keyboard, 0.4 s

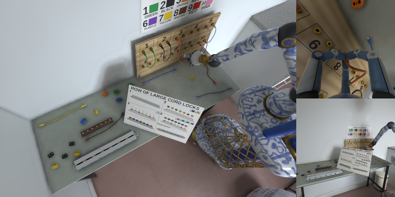R 315 870 715, -35 68 64, -63 34 -70, 5, tips 0 -9 131, 10 5 132, -10 5 132. Base. Camera 1016, 4 91 41, 100 -4 0

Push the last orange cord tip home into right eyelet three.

> a24 r86 w2 i33 q20 l21 x5
